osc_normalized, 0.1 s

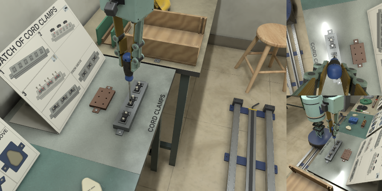R 625 -579 218, 0 0 -100, 95 -31 0, 32. Camera 394 28 726, 21 -67 -71, -96 -29 0

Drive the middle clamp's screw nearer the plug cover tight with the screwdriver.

[0.000, 0.000, -0.017, 0.001, 0.002, -0.084, 1.00]
